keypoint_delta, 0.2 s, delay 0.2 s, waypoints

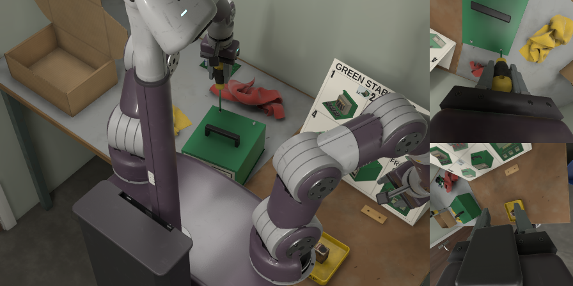R 412 1214 898, -15 87 47, 56 47 -68, 54. L 11 1225 1305, 0 100 2, -94 -1 35, 33. Base. Camera 2313, 0 76 65, 100 0 0

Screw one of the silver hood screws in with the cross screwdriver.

R500500500 L499504501536500496464500503 B500500500
